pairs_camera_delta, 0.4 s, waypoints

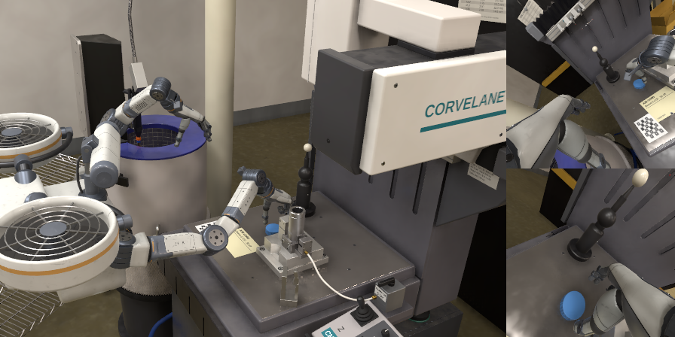R 82 167 1973, 0 88 48, 83 -27 49, 78, tips 15 1 124, 24 94 125, 6 93 125, -10 40 66, -21 39 59. L -205 -95 1941, -4 89 46, -87 19 -45, 96, tips 15 12 123, 21 -106 124, 4 -106 125, -13 -107 122, -28 -104 102. Camera 1118, 4 -89 -46

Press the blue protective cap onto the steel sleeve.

R: position x=-6 y=+41 z=+23 rotation rx=-0.2 ry=+0.2 rz=+0.6 grip=+1 thumb thumb_x=+0 thumb_y=+0 thumb_z=+0 middle middle_x=+0 middle_y=+0 middle_z=+0 ring ring_x=+0 ring_y=+0 ring_z=+0 little little_x=+0 little_y=+0 little_z=+0 | L: position x=+0 y=+0 z=+0
